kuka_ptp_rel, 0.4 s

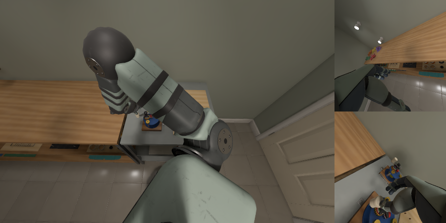R joints 132 -8 5 118 32 3 62, 477 -269 172, 0 0 -100, 57 -82 0, 26, tips 13 24 105, 20 62 105, 6 62 105, -8 34 55. L joints 151 49 52 106 68 -10 -37, 513 277 421, 0 0 -100, -100 0 0, 81, tips 13 10 103, 18 -89 104, 3 -89 105, -11 -90 102. Torso joints 811. Base. Head -54 55. Camera 98 -58 733, 33 -46 -82, -81 -59 0

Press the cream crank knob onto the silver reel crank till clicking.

R: PTP_REL {A1 0.65, A2 -1.12, A3 1.44, A4 1.25, A5 0.66, A6 -0.31, A7 1.82}
R: GRIP(32.8)
R: SET_thumb({thumb_x -0.3, thumb_y -8.7, thumb_z -0.3})
L: PTP_REL {A1 -0.14, A2 -0.13, A3 -0.01, A4 -0.10, A5 -0.09, A6 0.03, A7 0.03}
